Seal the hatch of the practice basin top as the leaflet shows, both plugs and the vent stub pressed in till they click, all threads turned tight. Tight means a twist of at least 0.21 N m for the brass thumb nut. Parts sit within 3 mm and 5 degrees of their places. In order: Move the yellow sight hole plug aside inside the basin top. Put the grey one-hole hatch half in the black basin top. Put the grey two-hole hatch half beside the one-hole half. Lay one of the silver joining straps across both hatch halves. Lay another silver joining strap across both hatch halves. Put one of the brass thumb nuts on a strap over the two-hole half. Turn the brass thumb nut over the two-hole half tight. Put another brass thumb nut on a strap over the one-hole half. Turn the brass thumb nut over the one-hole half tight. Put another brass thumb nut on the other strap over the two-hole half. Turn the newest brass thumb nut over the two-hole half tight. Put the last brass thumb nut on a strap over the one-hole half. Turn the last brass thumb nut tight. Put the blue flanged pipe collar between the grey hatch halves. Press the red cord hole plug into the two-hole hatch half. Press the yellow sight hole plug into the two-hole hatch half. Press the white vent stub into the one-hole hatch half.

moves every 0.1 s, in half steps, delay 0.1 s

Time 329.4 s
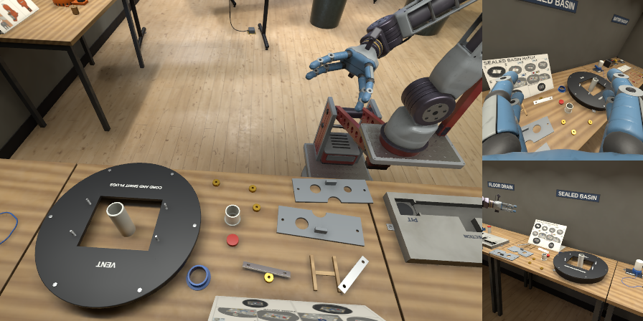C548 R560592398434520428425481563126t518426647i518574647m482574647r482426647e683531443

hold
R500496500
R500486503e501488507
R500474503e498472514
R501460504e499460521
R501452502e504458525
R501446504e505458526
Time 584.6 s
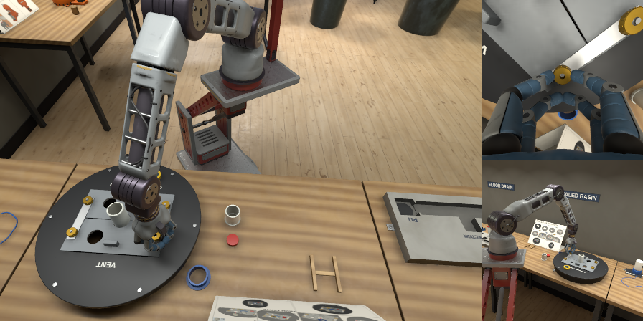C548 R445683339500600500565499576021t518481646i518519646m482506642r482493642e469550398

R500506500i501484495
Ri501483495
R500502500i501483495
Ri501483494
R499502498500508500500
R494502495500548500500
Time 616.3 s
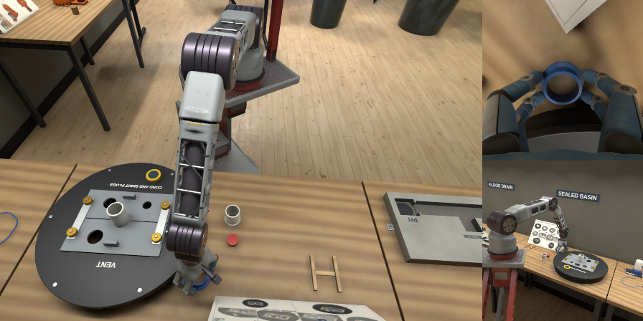C548 R472702320500600500437500422057t518464646i518536646m482536646r482464647e485571386

R500500500
Rt500501500i500498500m500498500r500502500
Rt500505500i500495500m500495500r500505500
hold
Rt500505500i500495500m500495500r500505500
Rt500505500i500495500m500495500r500505500
Ri500495500m500495500r500505500
Rt500499500i500499500m500501500r500501500
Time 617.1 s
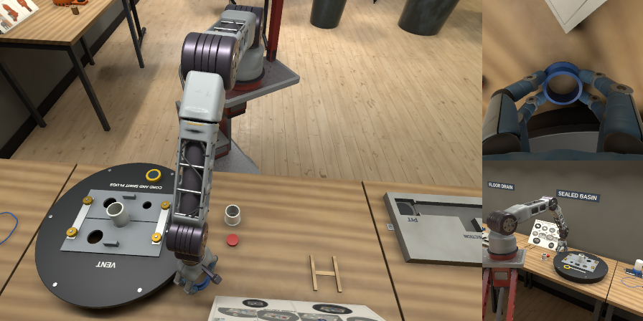C548 R472702320500600500437500422045t518470647i518530647m482531647r482470647e485571386

Rt500506499i500491498m500491498r500509498
Rt500513497i500481495m500481495r500519495
Rt500519494i500474491m500473491r500526491
Ri500475492m500475492
Rt500517495i500476492
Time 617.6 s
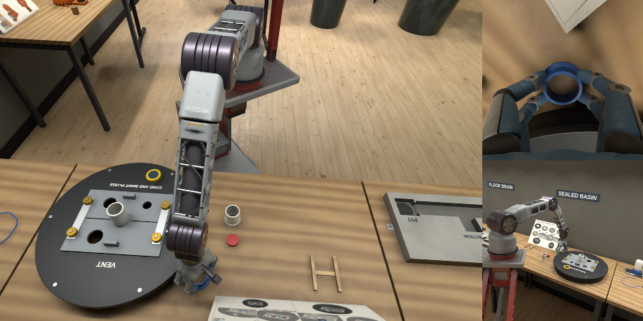C548 R472702320500600500437500422040t519472646i518528646m482529646r482472646e485571386

Rt500516495r500524492
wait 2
R500490500
R500478500
R500458500
R498438501
R498412501
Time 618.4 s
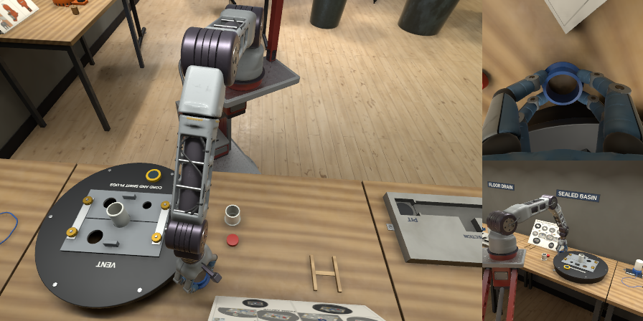C548 R472696320500600499437500422040t519472646i518528646m482529646r482472646e485565387

R495400504502502499500
R483402511502504499500
R466414521502506499500
R441434536500510500500
R422454546500516500500
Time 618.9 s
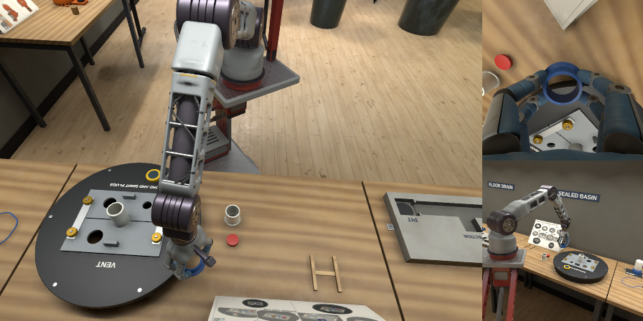C548 R467673323501600500435500424040t519472646i518528646m482529646r482472646e482547395

R406472555500518500500
R398480562502520499500
R395484564503522500500
R392484564501522502500
R394484562501522502500
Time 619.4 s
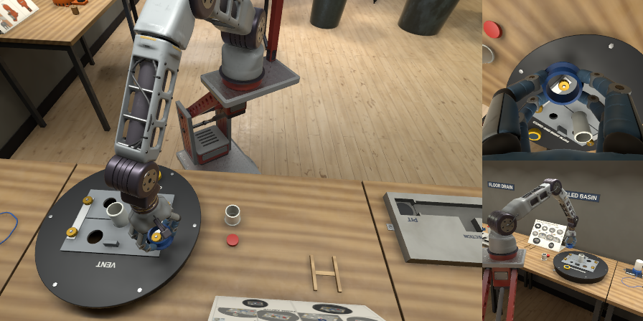C548 R443666338501600500423500437040t519472646i518528646m482529646r482472646e468539405

R394486562500522500500
R400488560500522500500
R404492559500520500500
R421500549503516500500
R440508534503512500500
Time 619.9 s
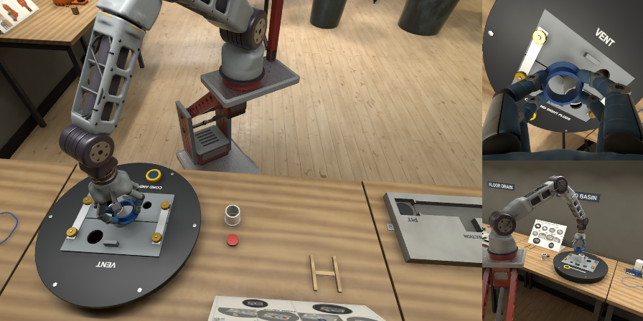C548 R417663354501600499412500452040t519472646i518528646m482529646r482472646e455536414

R465516520501508502500
R483518511
R495512504
hold
R500500500
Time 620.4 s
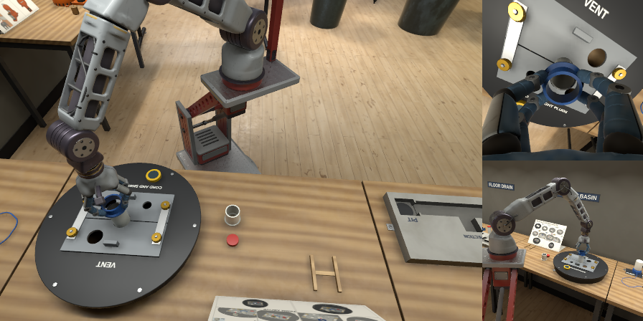C548 R411666358500600500410500456040t519472646i518528646m482529646r482472646e452538414

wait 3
R500502497
R500504497i501476492m501476492r501524492
R500506497i501476492m501476492r501524492
R500508497i501476492m501476492r501524492
R500510497t499516495i501476492m501476492r501524492
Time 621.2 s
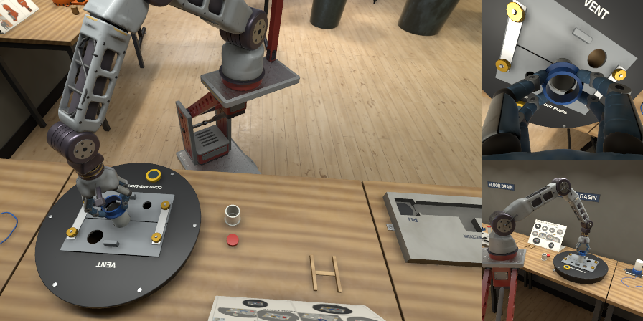C548 R411667358500600500410500456040t519472646i518528646m482529646r482472646e452539414

R500514500i501476492m501476492r501524492
R500520500i501476492m501476492r501524492
R500530500i502476492m502476492r502524492
R500538500i502476492m502476492r502524492
R500544500i502476492m502476492r502524492
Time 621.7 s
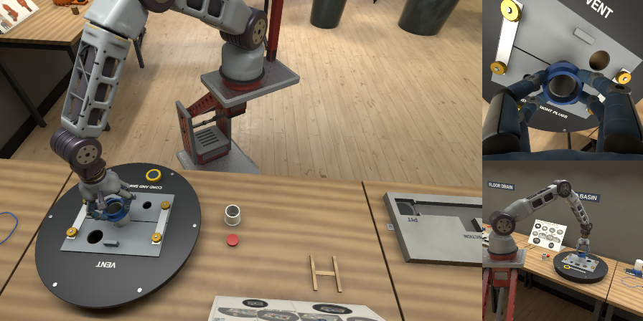C548 R411672358500600500410500456040t519472646i518528646m482529646r482472646e450543412

R500546500i502476492m502476492r502524492
R500544500i502476492m502476492r502524492
R500538500i502476492m502476492r502524492
R500528500i502476492m502476492r502524492
R500516500i502476492m502476492r502524492
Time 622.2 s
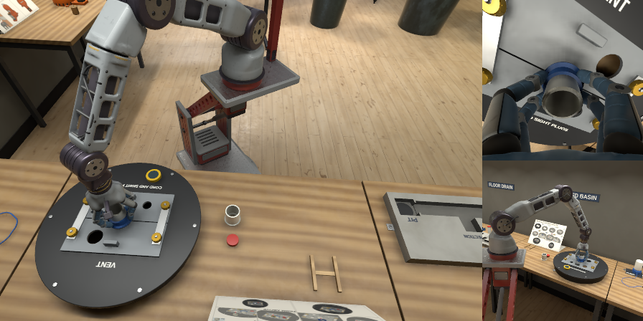C548 R411683358500600500410501456040t519472646i518528646m482529646r482472646e448550409

R500508500i502476492m502476492r502524492
Ri502476492m502476492r502524492
Ri502476492m502476492r502524492
Ri502476492m502476492r502524492
Rt500512497i501482495m501482495r501518495
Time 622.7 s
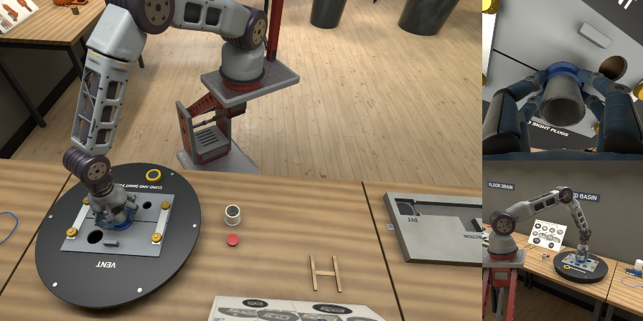C548 R411685358500600500410500456042t519471646i518529646m482530646r482470646e448551409

Rt500504499i500494499m500494499r500506499
Rt500499500i500501500m500501500r500499500
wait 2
Rt500499500i500501500m500501500r500499500
Rt500497500i500502500m500502500r500498500
Rt500495500i500505500m500505500r500495500
Rt500495500i500505500m500505500r500495500
Rm500503500
Rt500499500r500499500
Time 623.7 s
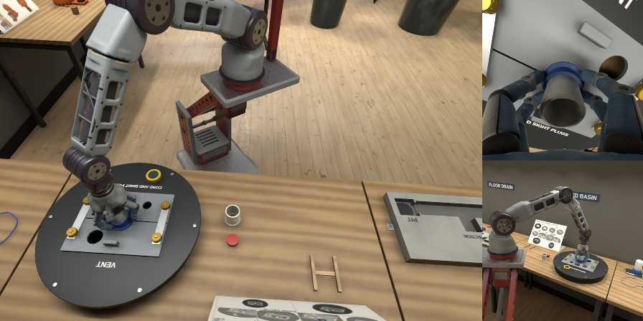C548 R411685358500600500410500456055t519464646i518535646m482536646r482465646e448551409

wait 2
R500484500
R500466500
R500444500497500502500
R503432500492502503500t500501500i500499500m500499500r500501500
R508422501486504508500t500505500i500495500m500495500r500505500
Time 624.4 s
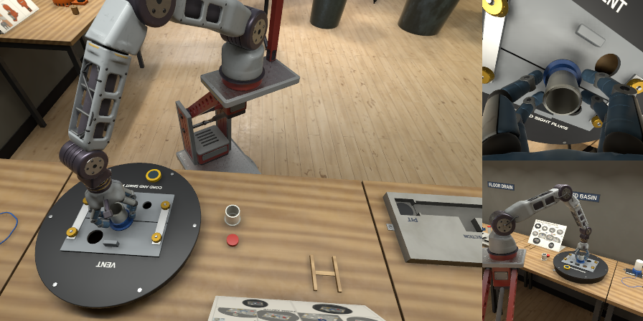C548 R411677358499600499410499456055t519464646i518536646m482536646r482465646e450543412

R518422501481506512500t500508500i500492500m500492500r500508500
R543438500472504517500t500501500i500499500m500499500r500501500
R562462498468502517500t500505500i500492499m500492499r500508499
R567486498471500515500t500501500i500499500m500499500r500501500
R562502498477498510500t500504500i500496500m500496500r500504500
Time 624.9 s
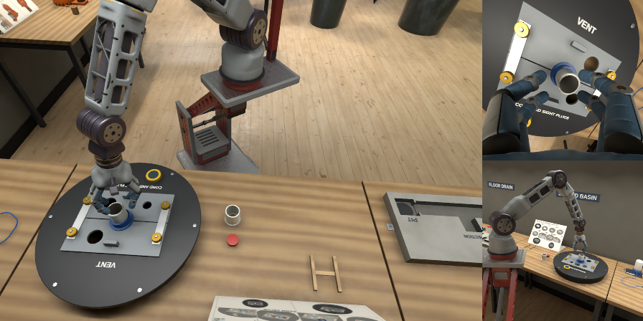C548 R420662357486597478410478462042t519471646i518529646m482529646r482471646e462525419

R557512498481498508500i500497500m500497500r500503500
R554514498482498509500t500500501i500500501m500500501r500500501
R576520497473494511500t500502500i500498500m500498500r500502500
R603526493465492510500t500506498i500492498m500492498r500508498
R624530490462488507500t500501500i500499500m500499500r500501500
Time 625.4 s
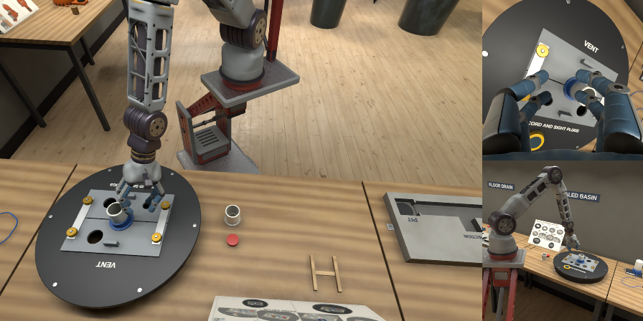C548 R436665355479588458414463465037t519473647i518527646m482527646r482474647e470524416

R621532492465488504500t500502500i500497500m500498500r500503500
R619532490474488500500t500498501i500503501m500503501r500497501
R619532490481488495500
R618530489488486491500
R617530490494486492500
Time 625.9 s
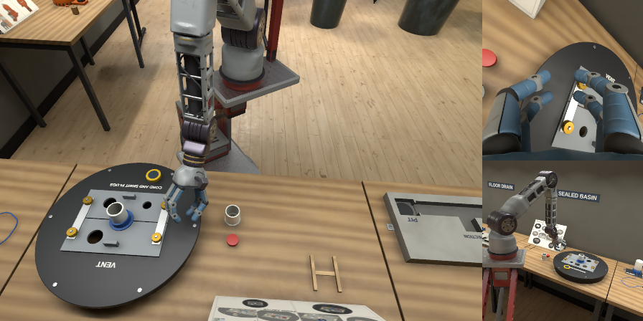C548 R468673351483575437418454467034t519475646i518525646m482525646r482476646e484532404

R611530489498486491500
R604530490498488491500
R583528493498490491500
R565524495499492493500
R536514497
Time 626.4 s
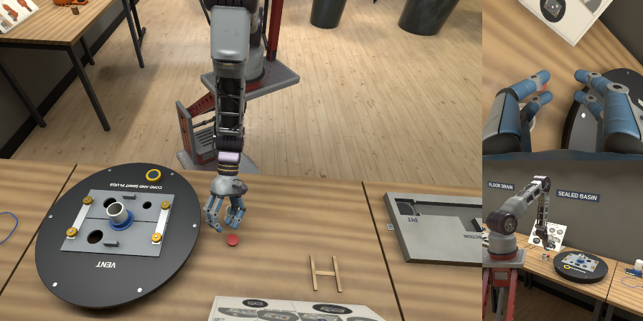C548 R493680349495575434419458460034t519475646i518525646m482525646r482475646e498539397

hold
hold
hold
R500508497514498499500
R501518494530498499500
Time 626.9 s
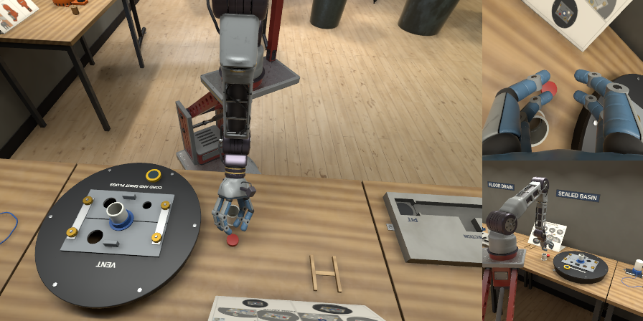C548 R497682348496575434419460458034t519475646i518525646m482525646r482475646e499539397

R499526493546500500500
R499532493554500498500
R500534490562500498500
R498536491563500499500
R501536494556500500500
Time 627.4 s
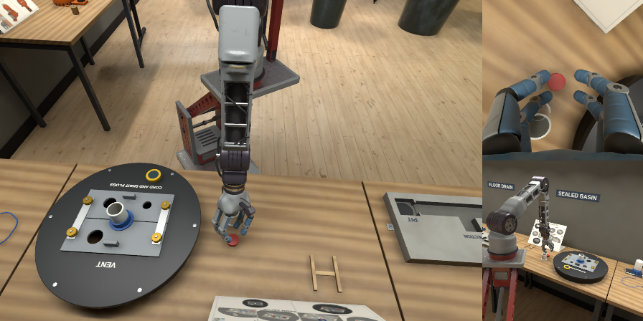C548 R497690347499596472418483445034t519475646i518525646m482525646r482475646e500541396

R502538496544500498500
R500540497529500498500
R500538500514500499500
R498528501
R500518500
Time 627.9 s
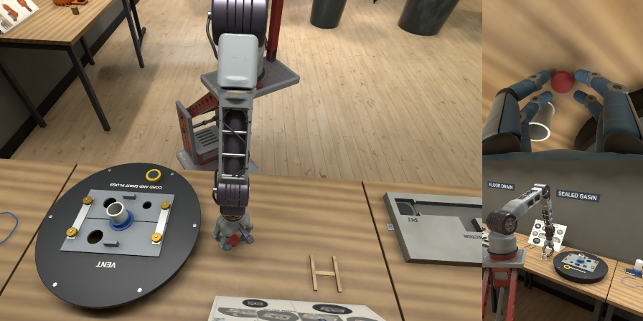C548 R497699347500600500418500443034t519475646i518525646m482525646r482475646e499552390

R500510500500500500500
hold
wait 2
Rt500503500i500497500m500497500r500503500
Rt500504500i500496500m500496500r500504500
Rt500504500i500496500r500504500
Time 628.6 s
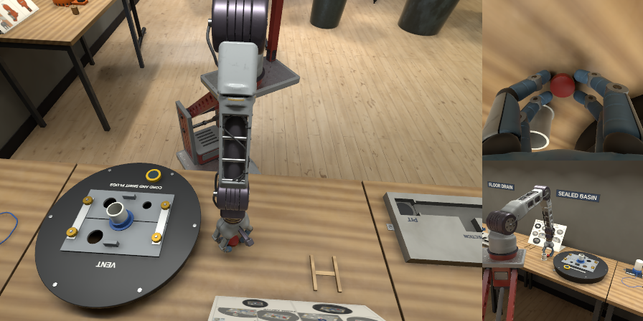C548 R497701347500600500418500443030t519477646i518523646m482523646r482477646e499553390

Rt500504500i500496500m500496500r500504500
Rt500504500i500496500m500496500r500504500
Rt500504500i500496500m500496500r500504500
Rt500504500i500496500m500496500r500504500
Rt500504500i500496500m500501500r500500501
Rt500504499i500493498m500493498r500507498
Rt500512494i500481492m500481492r500520491
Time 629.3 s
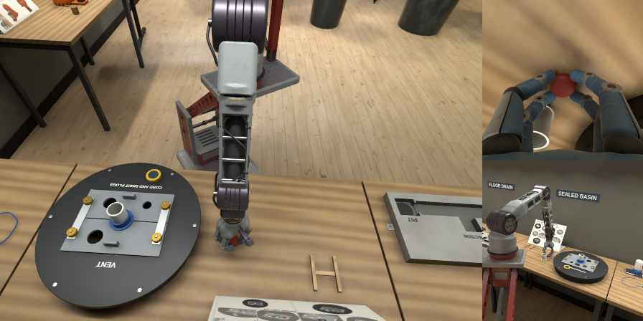C548 R497701347500600500418500443019t519483647i518518647m482519646r482482647e499553390

Rt500515493i500478490m500476490r500524489
Rm500479491
Rt499512495i500479491
Rm500480491r500523490
Ri500478490m500479491r500524489
Rt499512495
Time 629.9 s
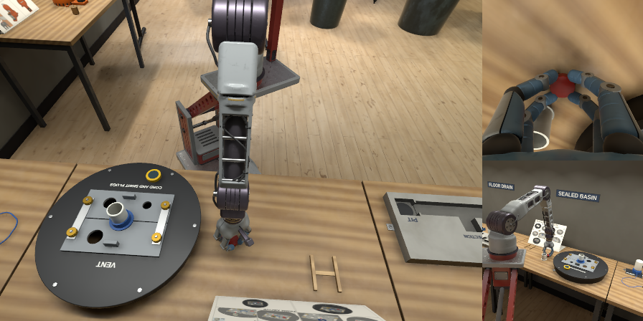C548 R497701347500600500418500443013t520486645i518515645m482515645r482484646e499553390

Rt499513494i500477489m500478490
R500494500t499514494m500477489r500525488
R500482500i500476488r500526487
R497468500500502500500i500475488m500477488
R493456501500504500500t499514493m500476487r500527486
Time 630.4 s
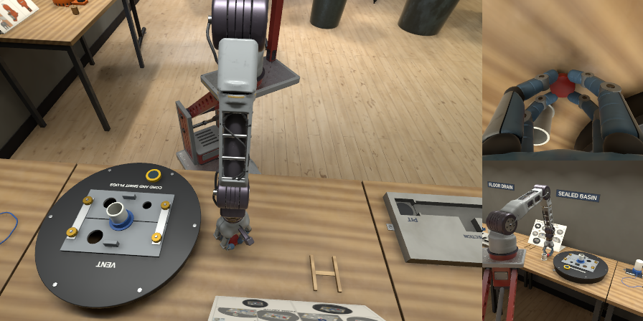C548 R497698347500600500418500443013t520487645i518515645m482515645r482484646e499550391

R481446508500510500500t498515493i500474487m500475487
R463440514500516500500
R439442520500526500500t498516492i500473486r500528485
R418448526503536500500t498517492m501474486r501529485
R403456532503542500500i501472486m501473486
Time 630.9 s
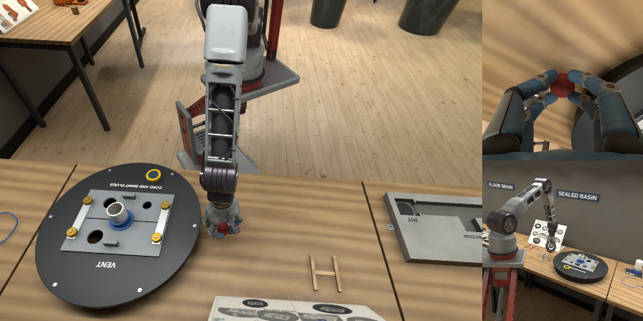C548 R485684351500600500409500459013t520486645i518515645m482515645r482484645e492538398

R393466535500546500500i501472485r501530484
R389472536500546500500
R387474537500548500500
R387476537501548502500
R386480539501548502500
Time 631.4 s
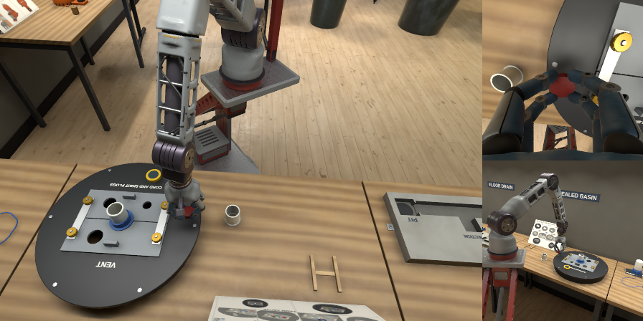C548 R457676361501600500400501499013t520486645i518515645m482515645r482484645e474532407

R389486536501546502500
R390494535500544500500
R404504529500540500500
R421512526501532502500
R446518519501522502500
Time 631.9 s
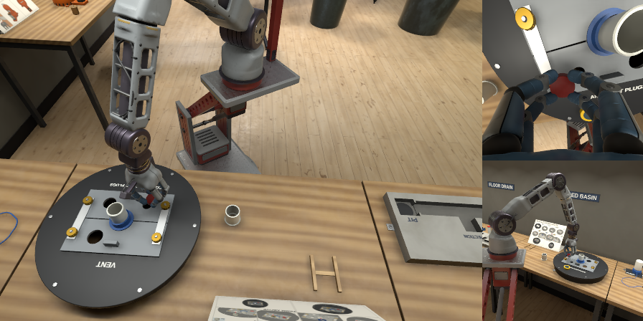C548 R432675370501600500406501535013t520486645i518515645m482515645r482484646e459533414

R467518510500512503500
R485514504498506501500
hold
R500502500
hold
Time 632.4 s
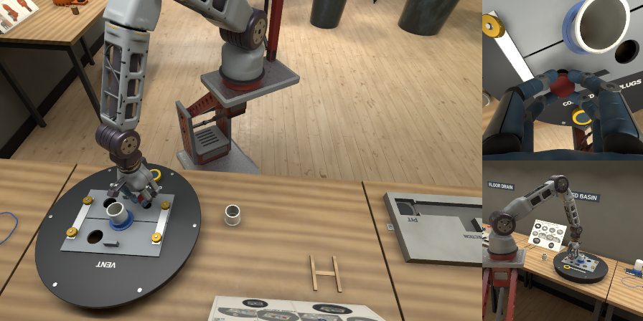C548 R427678372500600500409500541013t520486645i518515645m482515645r482484645e456535414

Ri501472485m501473485r501530484
R500504500i501472485m501473485r501530484
R500510500i501472485m501473485r501530484
R500518500i501472485m501473485r501530484
R500524500i501472485m501473485r501530484
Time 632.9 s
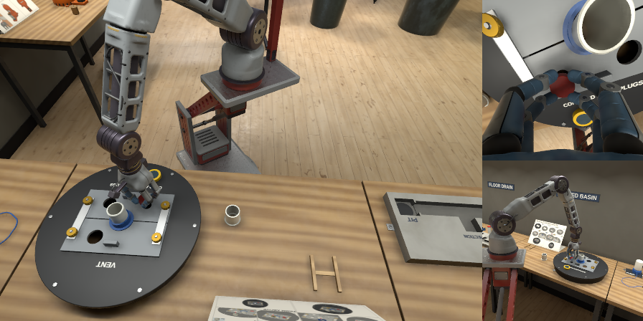C548 R427680372500600500409500541013t520486645i518515645m482515645r482484645e455537413

R500526500501500502500i501472485m501473485r501530484
R500522500i501472485m501473485r501530484
R500518500i501472485m501473485r501530484
R500516500i502472485m502473485r502530484
R500518500i502472485m502473486r502529485
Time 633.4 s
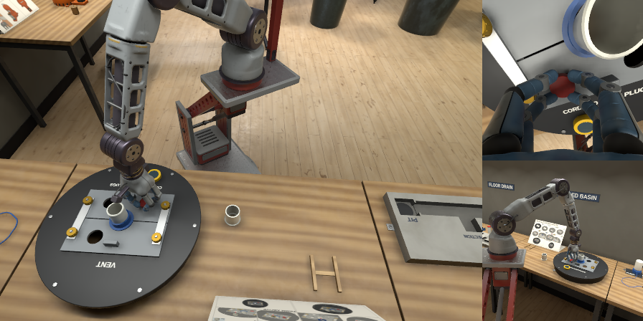C548 R427685372500600500409499541013t520487645i518515645m482515645r482485645e454540411

R500522500i502472485m502472485r502529485
R500524500i502472485m502472485r502529485
R500522500i502472485m502473485r502529484
R502522499t499518491i500472486m500473486r500529485
hold
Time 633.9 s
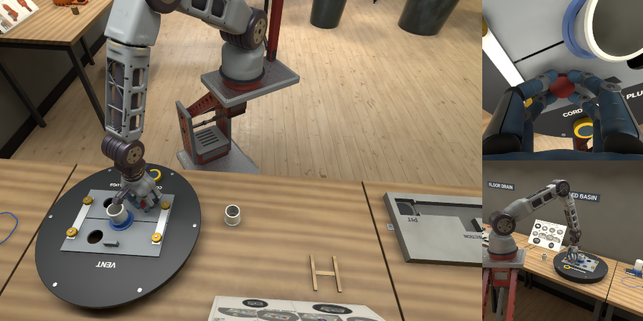C548 R427687372499600501409499541012t520487645i518515645m482515644r482485645e454541411

hold
R500510500
R500502500
R500500500
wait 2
Rt499509496i500485494m500485494r500515494
Rt500501500i500499500m500499500r500501500
Rt500499500i500501500m500501500r500499500
hold
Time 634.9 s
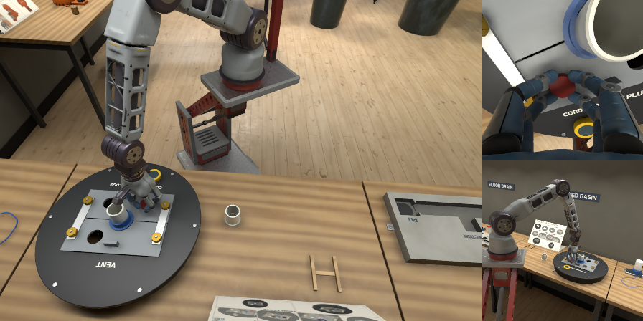C548 R427686371500600500409499541016t520485645i518517646m482517645r482483646e454541411

Rt500499500m500501500
Ri500501500m500501500r500499500
Rt499496500i500503500m500504500r500497500
Ri500503500m500504500r500496500
Rt499496500i500503500m500504500
Rt500499500m500502500
Ri500502500m500499500r500498500
Rt500501500
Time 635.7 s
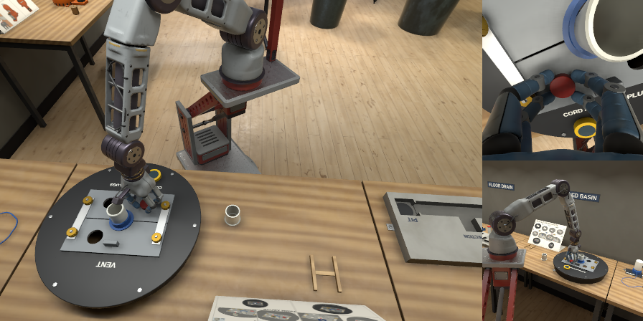C548 R427686372500600500409499541024t520481645i518521645m482520645r482479645e454541411

Rt500501500m500498500
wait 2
R500492500
R500482503r500500501
R500472513494502502500i500499500r500501500
R500468526489506506500t500497501i500501501m500502501r500499501
R502466544483512511500t499492501i500506501m500507501r500494501
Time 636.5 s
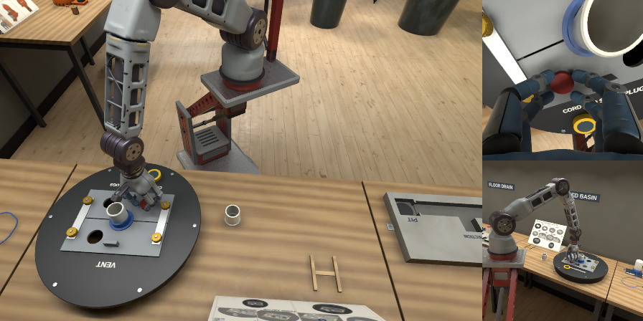C548 R427683373498600498409499542024t520482645i518521645m482520645r482479646e455536414

R503468559475518514500t499488501i500510501m500511501r500490501
R502474574469522519500t499489501m500511501r500491501
R500478581465524520500i500506500r500494500
R503484579465522520500i500503500r500497500
R502490574469522519500i500502500
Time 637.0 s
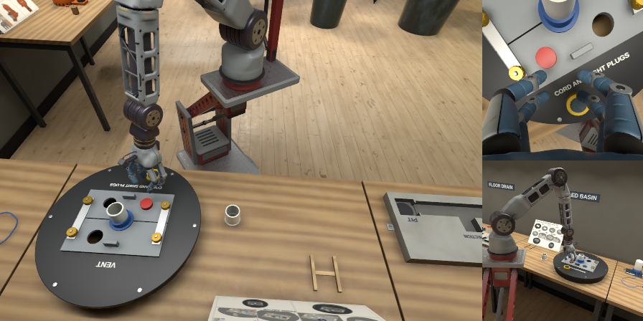C548 R427675389481595475418499557047t519468647i518531647m482531647r482469647e455524426

R501496560475518517500r500499500
R500500546481514512500
R500502526488508507500
hold
hold
